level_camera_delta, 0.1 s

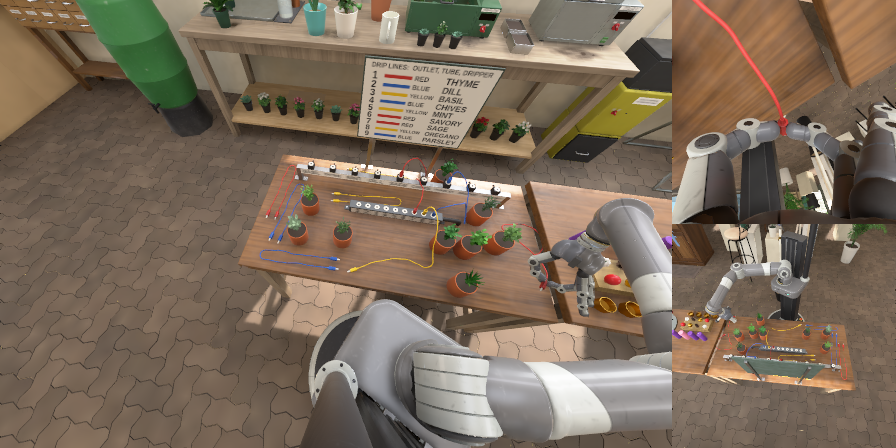R 704 754 194, -15 91 -39, 62 -22 -75, 7, tips 0 -18 158, 30 113 166, 0 13 160, -30 109 170. Base. Head 35 61. Camera 858, 0 87 49, 100 0 0

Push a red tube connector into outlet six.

R519474487503499499493t500508496i500494504m500489494r500502499 B500500500
